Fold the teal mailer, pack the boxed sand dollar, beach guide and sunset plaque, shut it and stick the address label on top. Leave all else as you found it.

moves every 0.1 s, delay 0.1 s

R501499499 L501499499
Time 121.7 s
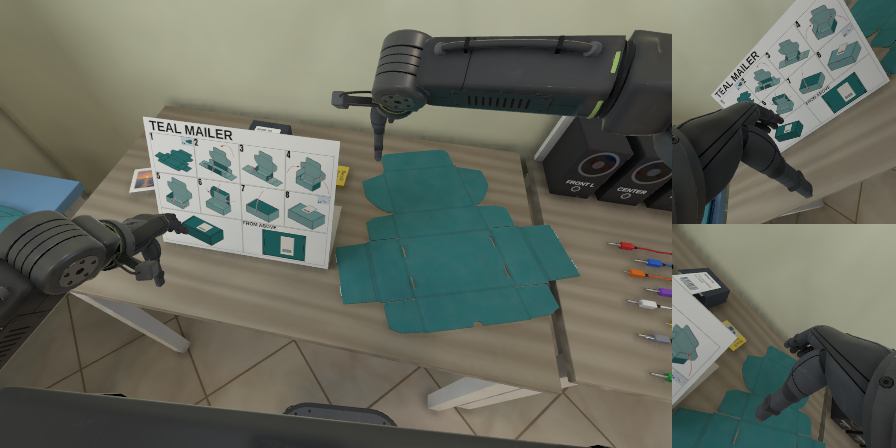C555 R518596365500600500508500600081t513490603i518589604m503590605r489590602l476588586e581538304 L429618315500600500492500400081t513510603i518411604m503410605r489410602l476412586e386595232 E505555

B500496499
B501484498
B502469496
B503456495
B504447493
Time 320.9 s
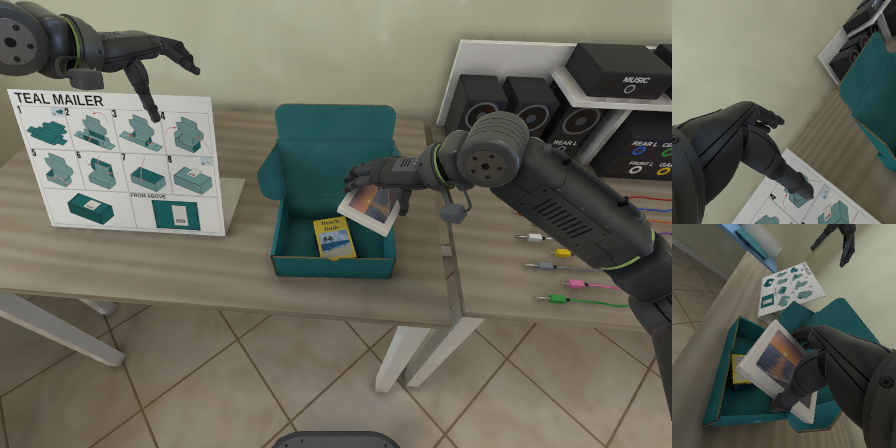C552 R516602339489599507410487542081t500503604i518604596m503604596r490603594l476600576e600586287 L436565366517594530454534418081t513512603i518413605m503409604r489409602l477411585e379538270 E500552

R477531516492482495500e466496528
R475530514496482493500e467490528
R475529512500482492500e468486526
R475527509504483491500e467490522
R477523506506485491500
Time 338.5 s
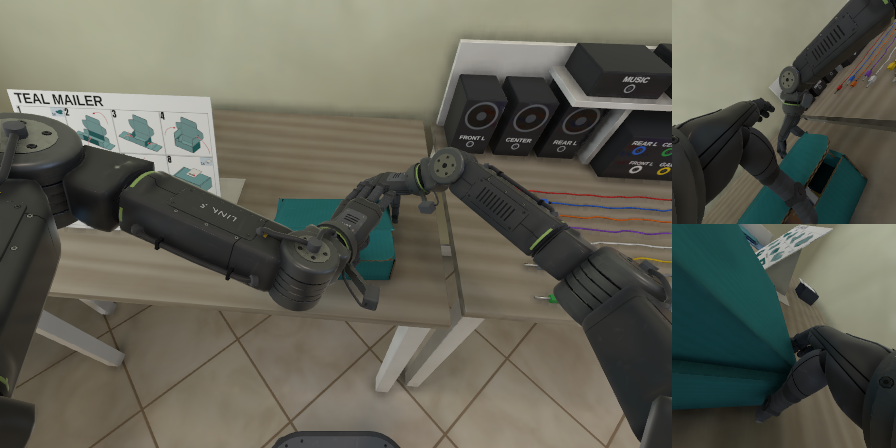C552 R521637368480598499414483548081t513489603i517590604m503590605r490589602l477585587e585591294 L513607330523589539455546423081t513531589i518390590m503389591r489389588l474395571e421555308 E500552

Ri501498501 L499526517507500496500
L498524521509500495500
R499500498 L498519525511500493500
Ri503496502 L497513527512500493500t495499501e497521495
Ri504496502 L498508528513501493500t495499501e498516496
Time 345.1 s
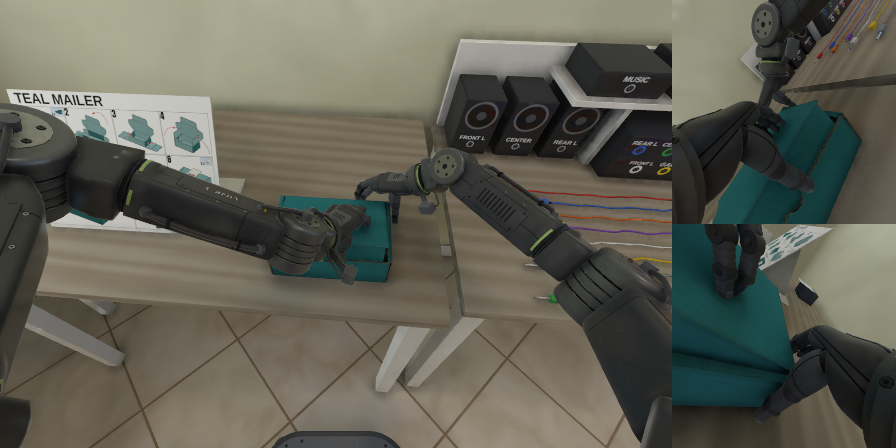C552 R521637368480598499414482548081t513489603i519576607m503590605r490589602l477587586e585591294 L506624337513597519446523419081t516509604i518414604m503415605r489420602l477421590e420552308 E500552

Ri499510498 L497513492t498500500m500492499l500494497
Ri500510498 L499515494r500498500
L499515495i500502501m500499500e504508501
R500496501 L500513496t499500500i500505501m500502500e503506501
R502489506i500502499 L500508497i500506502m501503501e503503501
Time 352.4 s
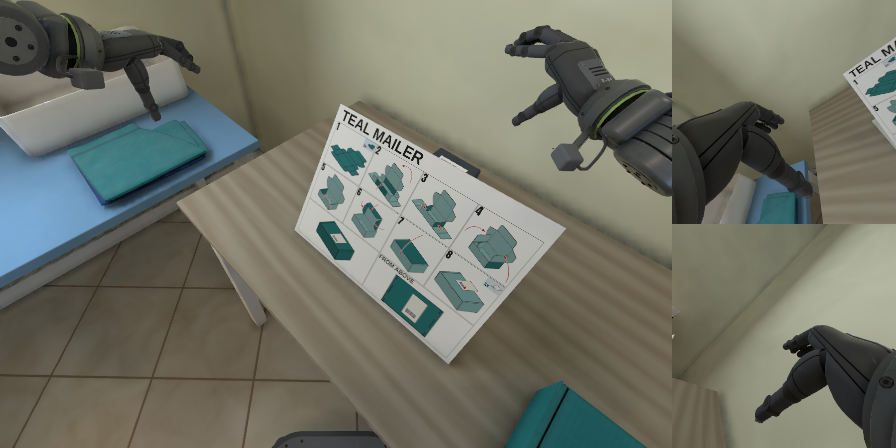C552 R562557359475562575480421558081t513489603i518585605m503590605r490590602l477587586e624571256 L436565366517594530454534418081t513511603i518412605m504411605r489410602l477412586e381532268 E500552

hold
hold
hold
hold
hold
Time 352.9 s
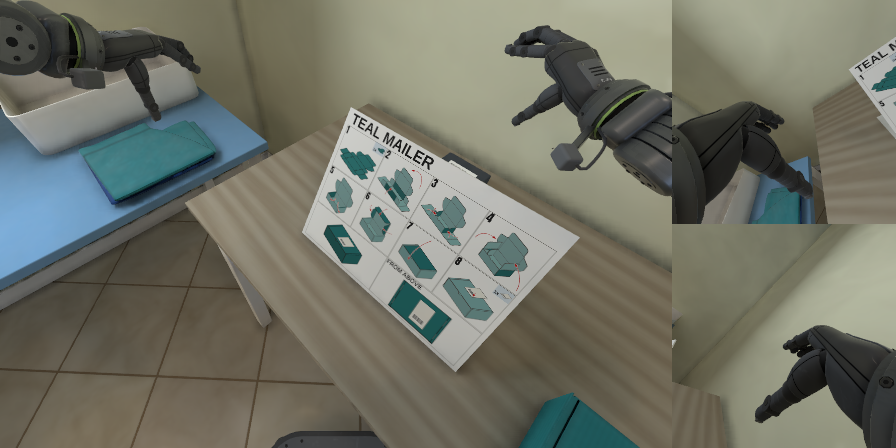C552 R562557359475561575480421558081t513489603i518585605m503590605r490590602l477587586e623572258 L436564366516594530454534418081t513511603i518412605m504411605r489410602l477412586e380532270 E500552

hold
hold
hold
Rm501499500
Ri499504499m500489501r500495501l500501500
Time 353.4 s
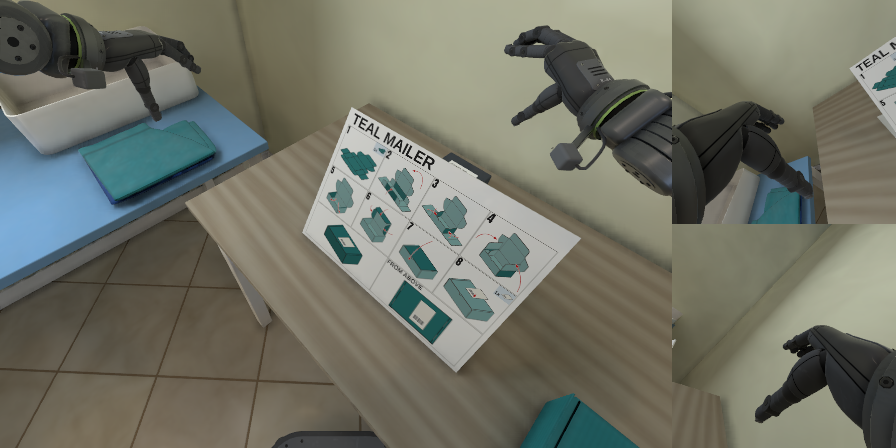C552 R562557359475562575480421558081t513489603i518585605m503590605r490590602l477587586e624572258 L436565367516594530454534418081t513511603i518412605m504411605r489410602l477412586e380532270 E500552

Ri497504498m501463490r500471498l501486505
Ri496503498m501451470r501448478l504459500
Ri496501499m502463462r501454460l506447478
Rm501483471r501476458l504463460
Rr501494475l502486467
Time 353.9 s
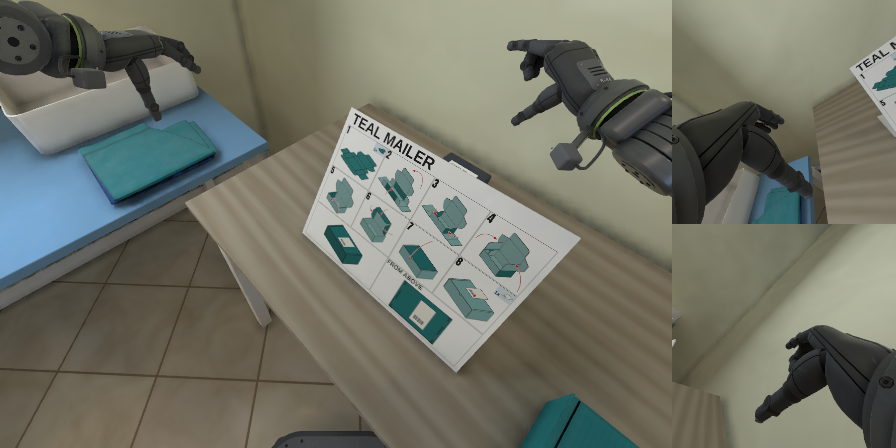C552 R562558359475562575480421558063t513489603i514589604m504541579r491539582l480546586e624572258 L436565367516594530454534418081t513511603i518412605m504411605r489410602l477412586e381532270 E500552

Rm500498494l500501484
Rm500500496r501499497l500501495
hold
hold
hold
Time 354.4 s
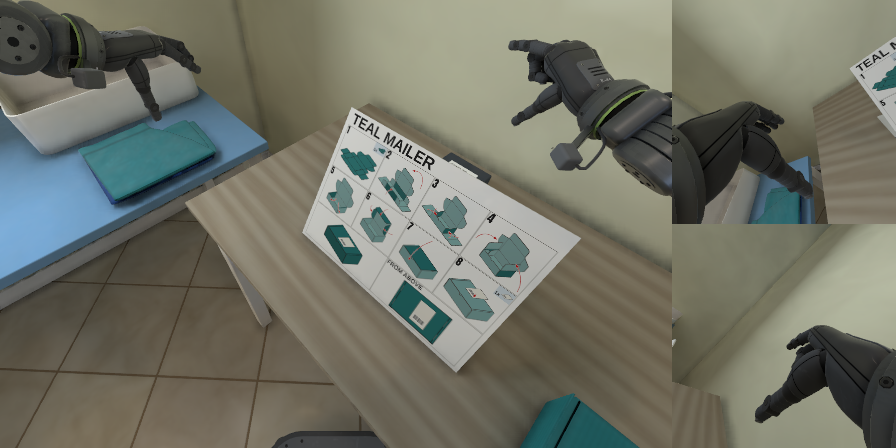C552 R562557359475562575480421558062t513489603i513589604m505537563r492533556l482533551e624572258 L436565367516594530454534418081t513511603i518412605m504411605r489410602l477412586e381532270 E500552

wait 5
R508512509502495501500t500504501i500490502
R515526518504489502500t500510502i500485502
R521537524505485502500t500511501i500484501
R524541524506484502500t500513500i500488500
R525546519504484501500t500510500i500489500e502476512
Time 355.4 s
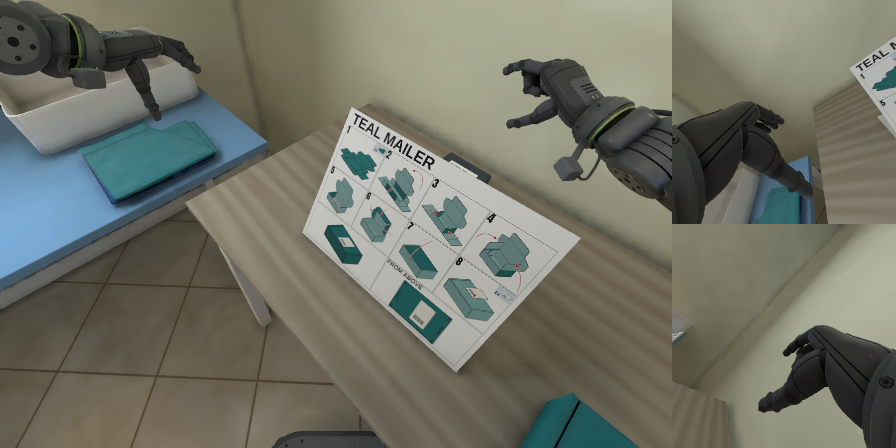C552 R567569367462557573473418550041t513501605i513571605m505537563r492533556l482533551e624569258 L436565367516594530454534418081t513511603i518412605m504411605r489410602l477412586e380532270 E500552

R524552511500484499500t500511500i500490500e499483515
R520559501495484496500t500512500i500495500
R516563494492484494500t500510500i500496500
R514563491491485493500t500500499i500496500l500500499
R513563490490485493500t500506499i501488498m500500498r500501498l500500498
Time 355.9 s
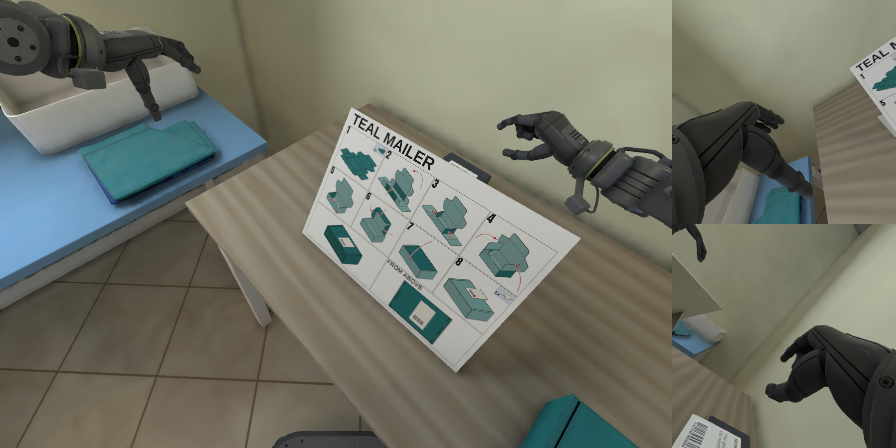C552 R575592369449561561459421546022t513515605i513563605m505537563r492533556l482533551e623565263 L436565366516594530454534418081t513511603i518412605m504411605r489410602l477412586e380532269 E500552

R510548491492489494500t500502500i500499500m500500499r500501500l501500500
R505527494495494496500t500508499i500495499r500500499l501500500
Rt500500501i499505501m500500501r500500501
R500501498t500499500
hold
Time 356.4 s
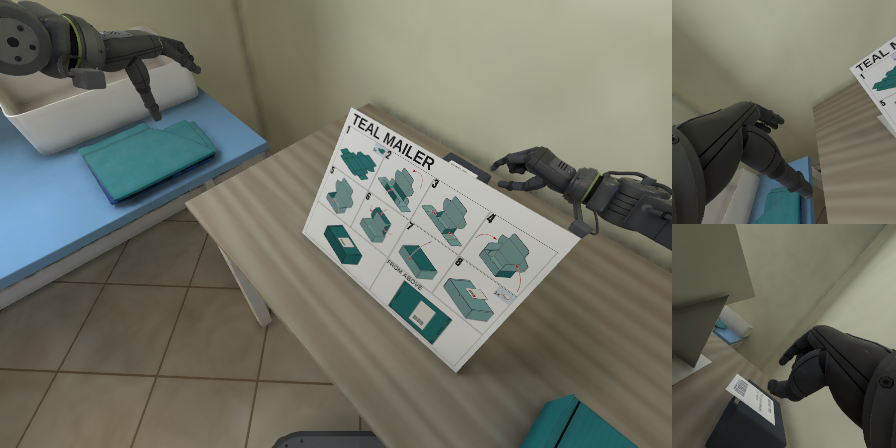C552 R579608366447569549449428546016t513519604i513558605m505536562r492534555l483533550e621568267 L436565366516594530454534418081t513511603i518412605m504411605r489410602l477412586e380532269 E500552

Rt500499500
R497507499501500501500
R493520499503500503500
R489533498504500505500
R487541497505501505500
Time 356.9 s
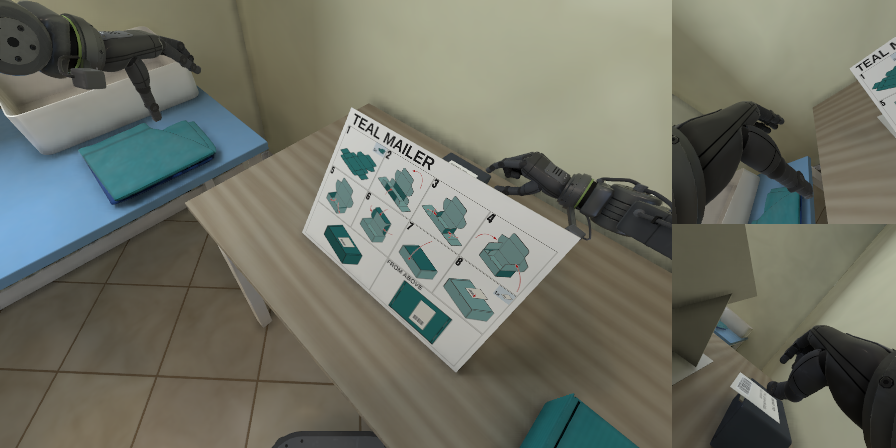C552 R577612366445567550450426545019t513517604i513560606m505537562r492534556l483533550e620570268 L436565366516594530454534418081t513511603i518412605m504411605r489410602l477412586e380532270 E500552

R485543498505501505500
R484542499505501505500
R482534504504501504500
R480523511
R481511515501500501500
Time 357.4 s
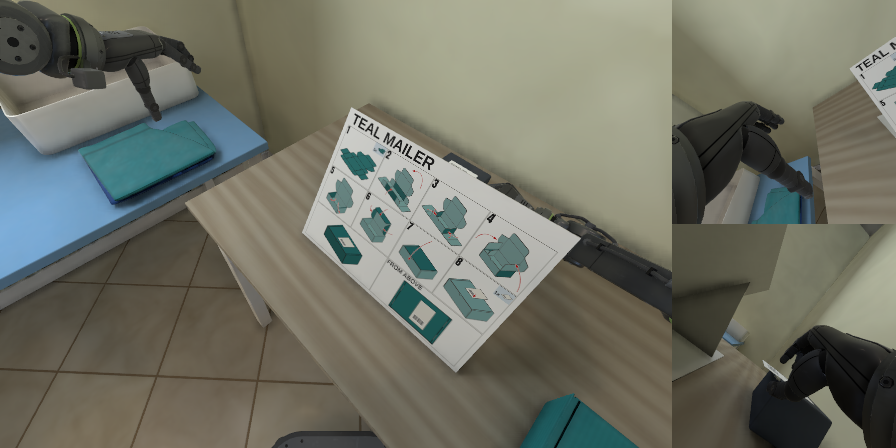C552 R570630367441559555457419540019t513517604i513560606m505537562r492534556l483533550e613584272 L436565366516594530454534418081t513511603i518412605m504411605r489410602l477412586e380532269 E500552

R483504515
R485500513
R485499512
R489499509
hold
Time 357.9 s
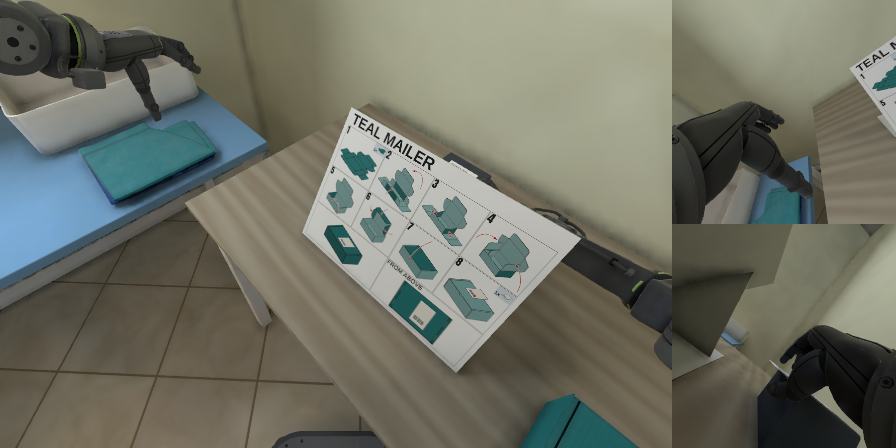C552 R563632374440559555457419540019t513517604i513561606m505537562r492534556l483533550e606588278 L436565366516594530454534418081t513511603i518412605m504411605r489410602l477412586e380532269 E500552

hold
hold
Rt500501500i500498500
Rt500505500i500494500
hold
Rt500505500i500494500
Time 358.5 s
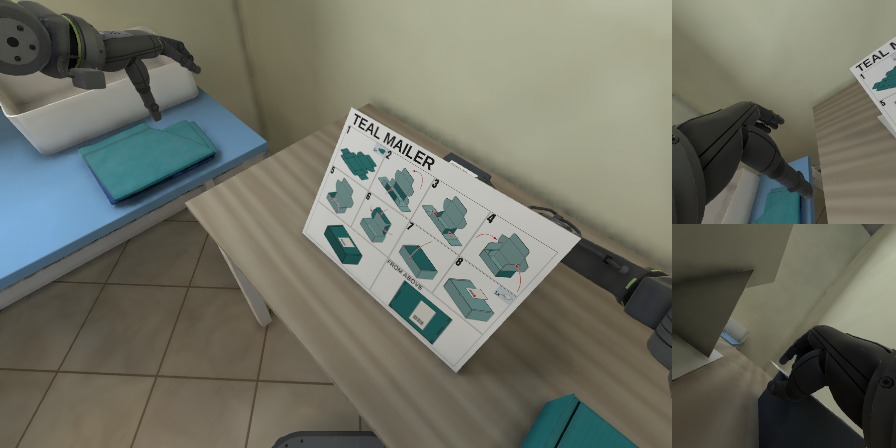C552 R562632374441559555457419540015t513520604i513557606m505537562r492534556l483533550e605589279 L436565366516594530454534418081t513511603i518412605m504411605r489410602l477412586e380532269 E500552

Rt500504500i501494500
Rt500504500i501494500
Rt500504500i501494500
Rt500504500i501494500
Rt500504500i500499499
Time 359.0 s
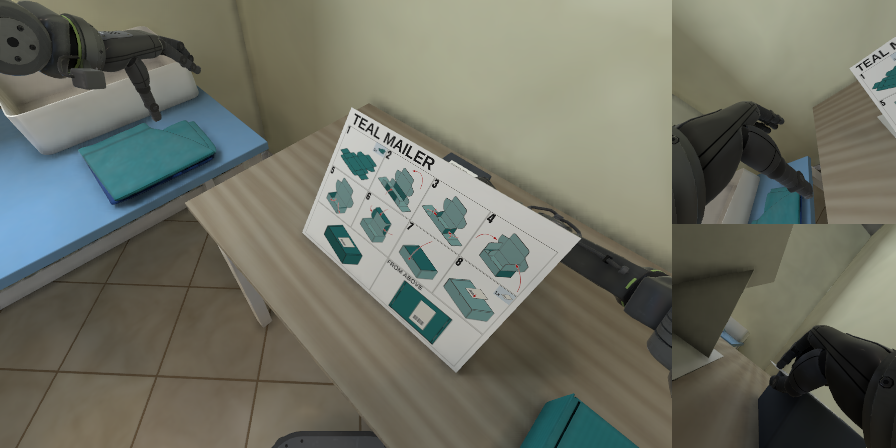C552 R562632374440559555457419540005t513526604i514550606m505537562r492534556l483533550e605589279 L436565366516594530454534418081t513511603i518412605m504411605r489410602l477412586e381532269 E500552

Rt500504500
Rt500505500
Rt500505500
R500499499t500505500i499500500
Rt500505500
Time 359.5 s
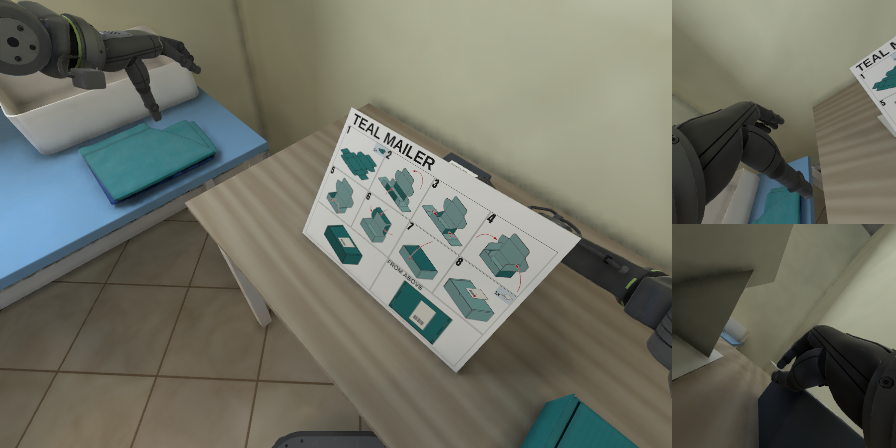C552 R562632374441559555457419540000t513533605i513550605m505537562r492534556l483533550e605589279 L436565366516594530454534418081t513511603i518412605m504411605r489410602l477412586e381532269 E500552

Rt500504499i501496499
Rt501510495i502488495m500500498r500500498l500500498
Rt502516492i504481492m500500497
R501495499t502515492i504481492r500500497l500500498
R502489500m500500497l500500498
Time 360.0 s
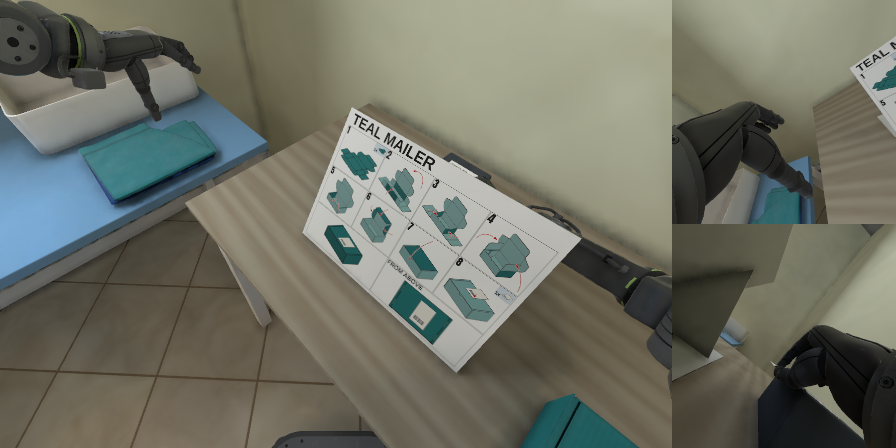C552 R562631375440559555457419540000t513539603i513548605m505537560r492534554l482533548e605589279 L436565366516594530454534418081t513511603i518412605m504411605r489410602l477412586e381532269 E500552

R504483500r500500498
R505478501m500500497r500500498l501500498
R506476501t501513494r500500498
R507476503m500500497r500500498l500500498
R508475505t501512494r500500498l500500498
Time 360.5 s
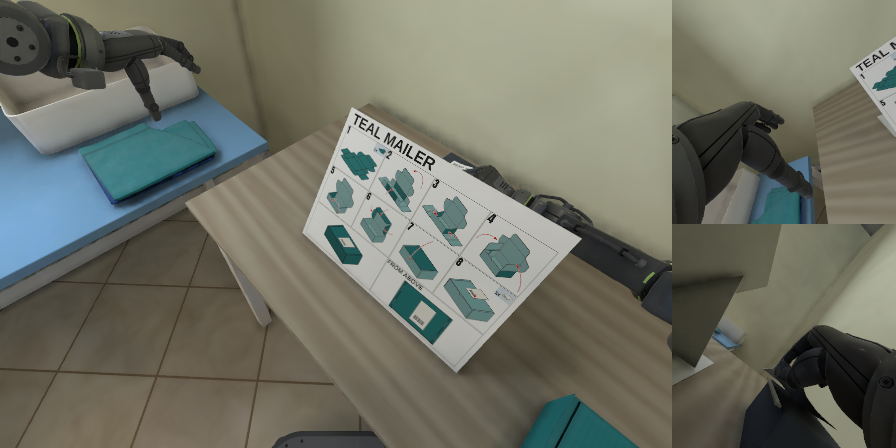C552 R563624376441559555457419540000t514540602i513547605m505537557r492534551l483533546e608585278 L436565366516594530454534418081t513511603i518412605m504411605r489410602l477412586e381532269 E500552

R508475506e505485505
R509473507m500500498r499501498l500501499
R508472507
R508471506
R507470505
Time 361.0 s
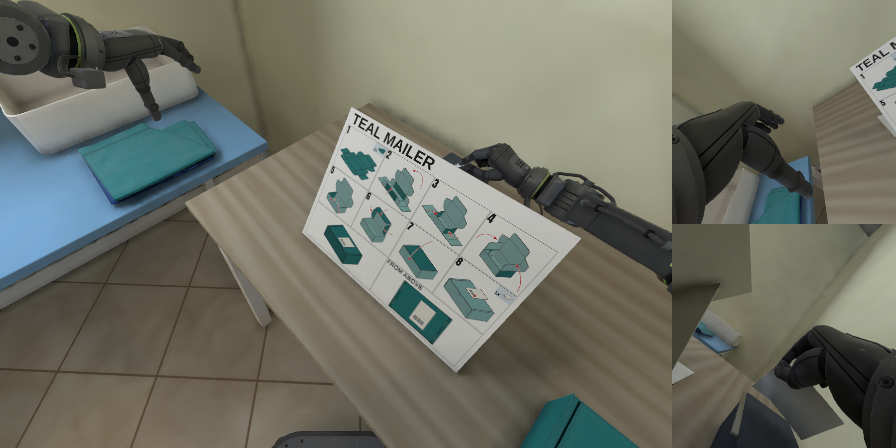C552 R567612379441559555457419540000t514539602i514547605m505537554r491534548l482534544e611578279 L436565366516594530454534418081t513511603i518412605m504411605r489410602l477412586e381532269 E500552

R507470505
R506470504m500501499r500501499l500501499
R504476503
hold
hold
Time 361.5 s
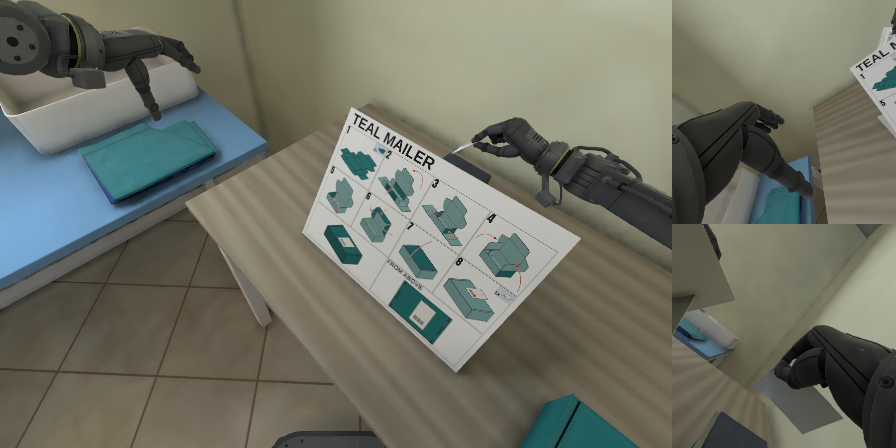C552 R569600381441559555457419540000t514539602i514547605m505538553r491535547l482535543e613572279 L436565366516594530454534418081t513511603i518412605m504411605r489410602l477412586e380532269 E500552

hold
hold
R500499499 B497499497
B490496489
B479492477
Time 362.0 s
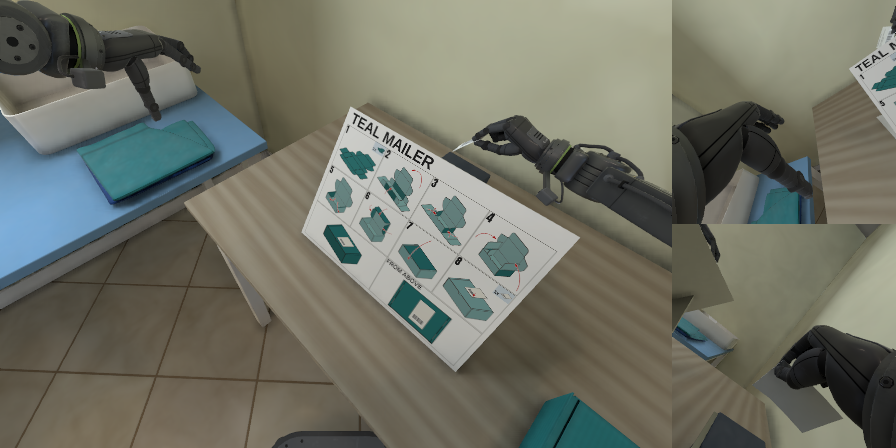C552 R570600381441559555457419540000t514539602i514547605m505538553r491535547l482535543e613572280 L436565366517594530454534418081t513511603i518412605m504411605r489410602l477412586e381532269 E500552

B469489466
L504496494 B460486457
B452484448
B445482441
B441481436
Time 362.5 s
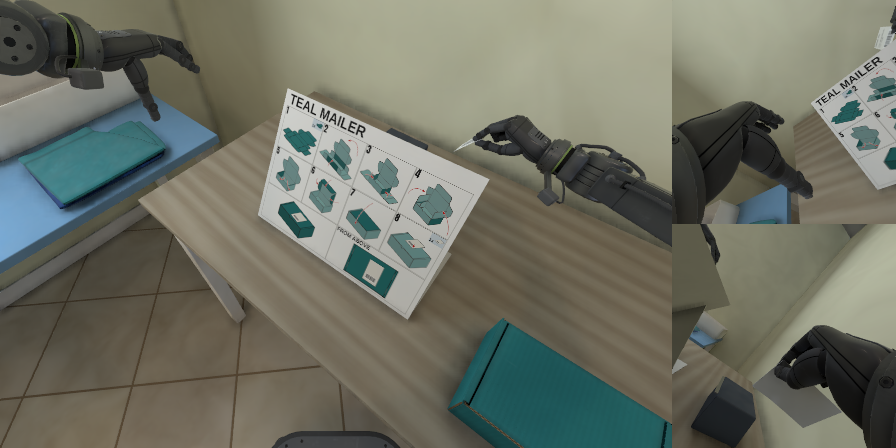C552 R570600381441559555457419540000t514539602i514547605m505538553r491535547l482535543e611571284 L436565366516594530454534418081t513511603i518412605m504411605r489410602l477412586e378532268 E500552

Rt501511495i504482491r500501499 B438480433
B437480431
B437480432
B439481434
R498499499 B443482439
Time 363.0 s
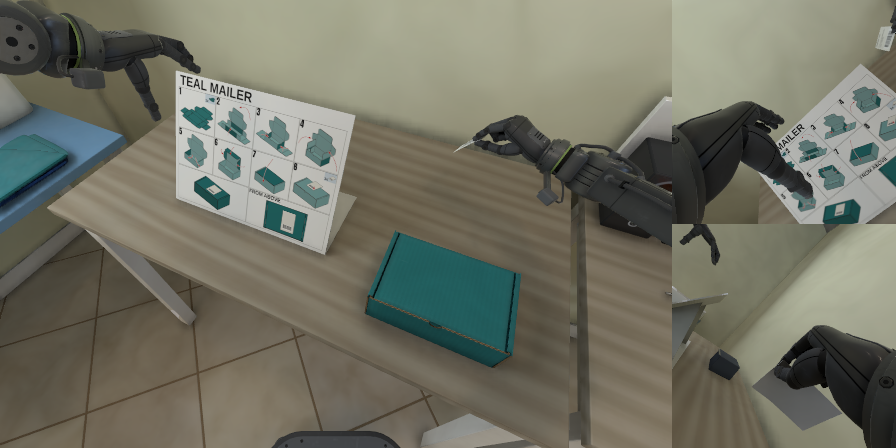C552 R569600381440559555457419540000t514539602i514546604m505538553r492536547l482535543e610572285 L436565366516594530454534418081t513511603i518412605m504411605r489410602l477412586e377532269 E500552

B450483445
B457485453
B466488462
B475491473
B485495484
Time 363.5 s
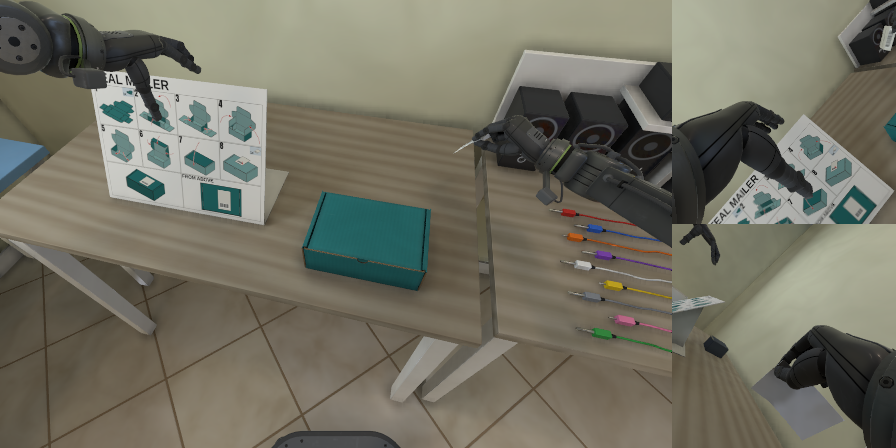C552 R569600382440559555457419540000t514539602i514546604m505538553r492536547l482535543e611572283 L435565367516594530454534418081t513511603i518412605m504411605r489410602l477412586e379532271 E500552

hold
hold
hold
hold
hold
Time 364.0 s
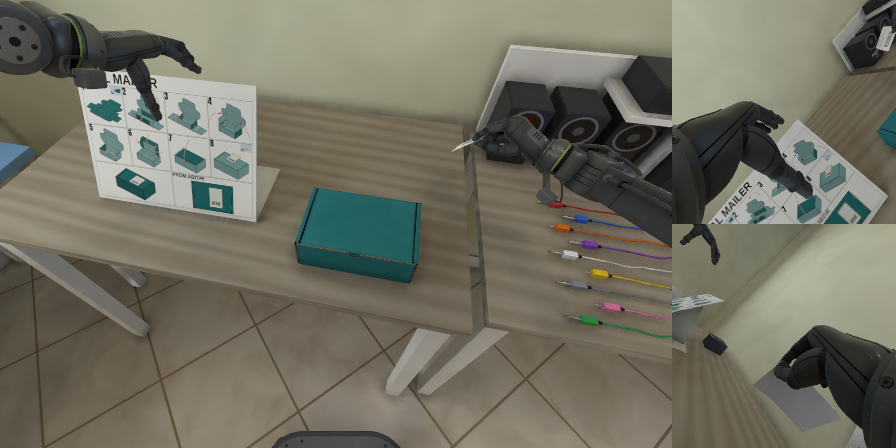C552 R570600381441559555457419540000t514539602i514546604m505538553r492536547l482535543e613572279 L436565367516594530454534418081t513511603i518412605m504411605r489410602l477412586e381532269 E500552

hold
hold
hold
R487500491499498502500 L512508500498503502500t500499500i500501500m500502500r500501500l500501500
R474500481497495504500 L526517499496506504500t500493501i500507500m500508500r500507500l500505503
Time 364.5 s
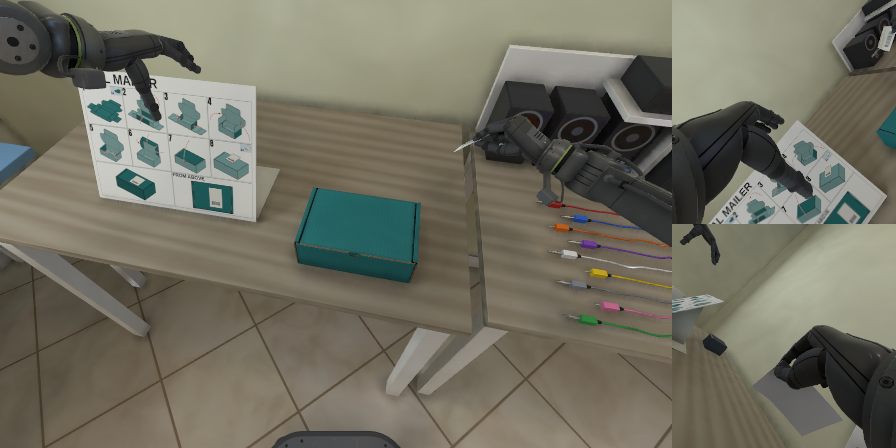C552 R569600381440559555457419540000t514539602i514546604m505538553r492536547l482535543e613572279 L436565367516594530454534418081t513511603i518412605m504411605r489410602l477412586e381532269 E500552

R460500471496493506500 L542526499493509506500t500489501i500512500m500513500r500512500l500507504
R452500466495491508500 L550532499492510508500t500488501i500510500m500513500r500511500l500505503e528490536
R447500463494490509500 L555536499491511508500t500487500i500510499m500512500r500511500l500506503
R446501462493490509500 L556537499491512509500t500488500i500505500m500505500r500511500l500509503
R445501461493490509500 L556537499491512508500t500494500i500505500m500505500r500504500l500511502
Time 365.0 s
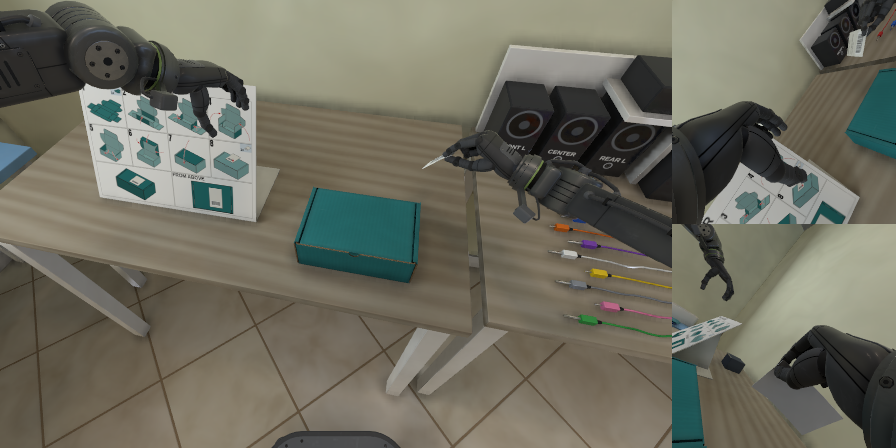C552 R550600368429556543461418541000t514539602i514546604m505538553r492536547l482535543e615573275 L455578367510598517440519423055t513495604i518428605m504428605r489426602l477421590e389529282 E500552

R444501461494489509500 L557537499491512508500i500502500m500501500r500504500e545504541
R444500461494489509500 L557537499491512508500t500492500i500506500m500503500r500502500e549507539
R446501462494490509500 L556537499491512509500t500499500i500501500m499500500
R454501467495491508500 L556537499491512509500t500492499i500504500m500503500
R463500474496493506500 L554535499492511508500t500502500i500499500m500502500
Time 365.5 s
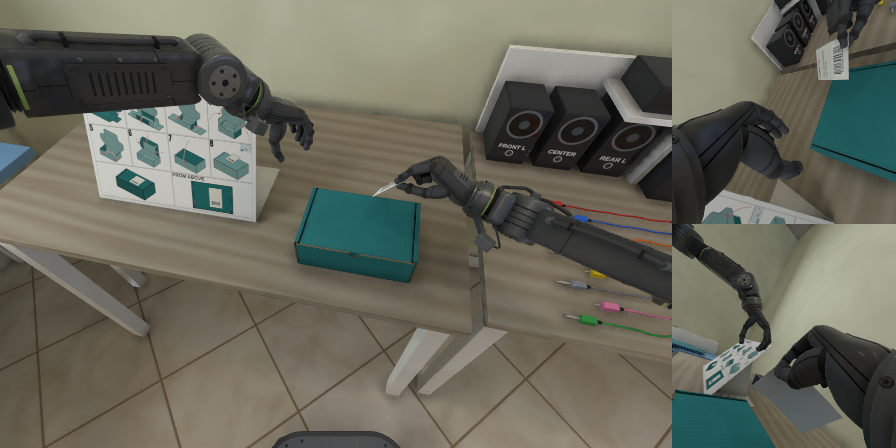C552 R525600350417549526465417544000t514539602i514546604m505538553r492536547l482535543e614578274 L481596367497600501425498434043t513487604i518433605m503430605r489431602l477431592e409531300 E500552

R478499484498495504500 L547530499493509506500
L536523499495507505500i500499500
R497499497 L521514499497505503500e527512509
Le514504504
hold
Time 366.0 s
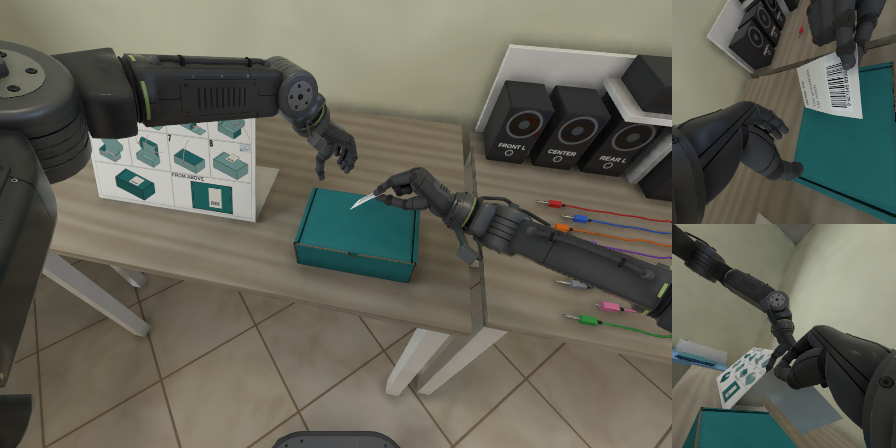C552 R518600344413545520467417544000t514539602i514546604m505538553r492536547l482535543e612582274 L497607366488599492418485445044t513489604i518432605m504432605r489431602l477431592e429540309 E500552

hold
L499499498
R498501500500499500500
R492510502500495502500
R486519504501490505500
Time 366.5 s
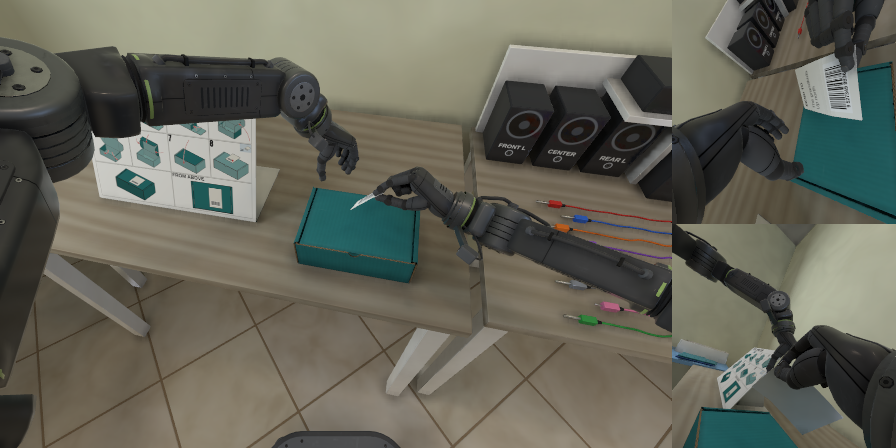C552 R517601345413545519467417544000t514539602i514546604m505538553r492536547l482535543e612582275 L498607366488599492418486445044t513489604i518432605m504432605r489431602l477431592e430540310 E500552

R485525503501488505500
R489525501501490504500
R496522497t501511496i504482491
R502519494500498501500
R505516492
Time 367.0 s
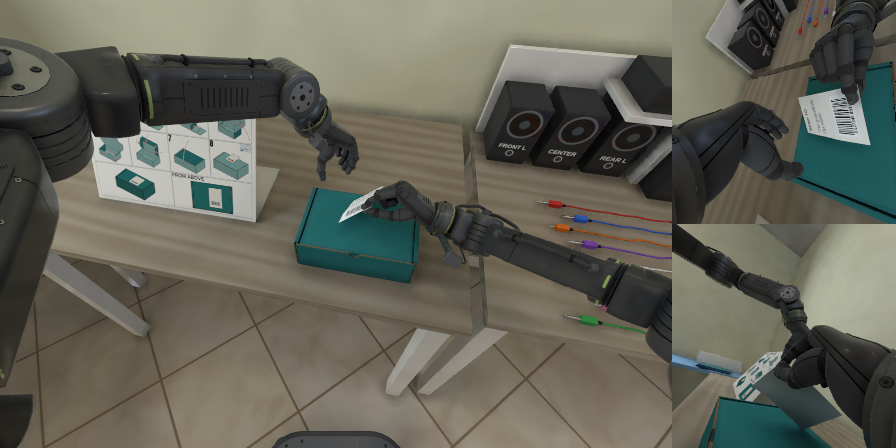C552 R513611345408539508466414539000t513539603i514546604m505538553r492536547l482535543e604587281 L498607366488599492418486445044t513489604i518432605m504432605r489431602l477431592e430539309 E500552

R506516492 L500500498
R505516493 L506503494
R504515494 L513506488
R503514495 L518508483
R503514495 L520508481
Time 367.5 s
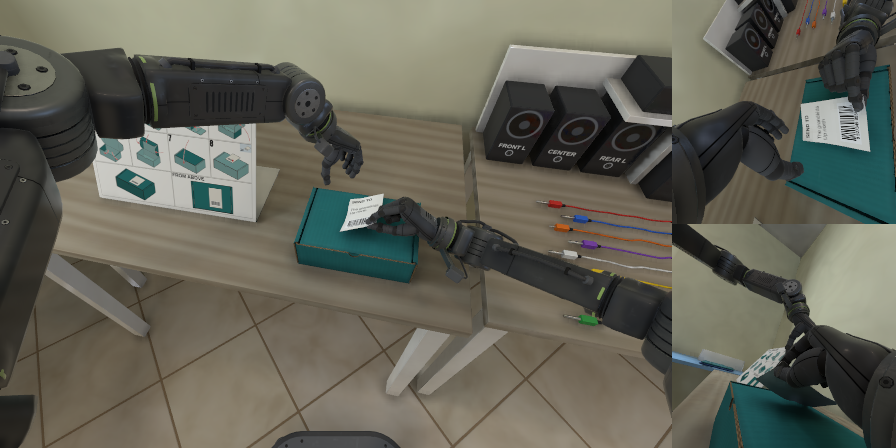C552 R516619342408539507467414539000t513539603i514546604m505538553r492536547l482535543e603590279 L501609364488599492418486445044t513489604i518432605m504432605r489431602l477431592e431539310 E500552

R502514495 L519508481
R501513496 L517508483
L511505489
R500503498 L505502494
hold
